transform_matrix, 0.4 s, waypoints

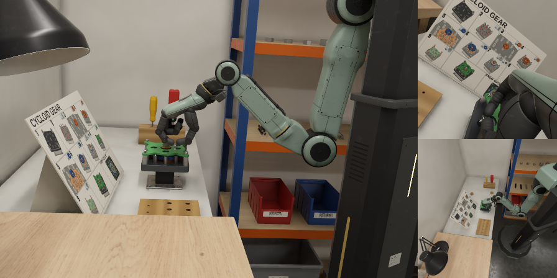R 314 394 144, 3 6 -100, 54 84 7, 0, tips 22 42 129, 25 65 131, 8 52 83, -13 50 73. Base. Camera -734 949 487, 81 -52 -26, -52 -85 7
matrix: -0.842 0.538 0.035 0.314 0.539 0.840 0.063 0.394 0.005 0.072 -0.997 0.144; gripper: 0.000; thumb: 0.022 0.042 0.129; index: 0.025 0.065 0.131; middle: 0.008 0.052 0.083; ring: -0.013 0.050 0.073
base: 0.000 0.000 0.000

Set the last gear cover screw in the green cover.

matrix: -0.819 0.572 0.043 0.397 0.573 0.818 0.053 0.322 -0.005 0.068 -0.998 0.161; gripper: 0.001; thumb: 0.022 0.045 0.127; index: 0.025 0.063 0.130; middle: 0.008 0.052 0.082
base: 0.000 0.000 -0.001
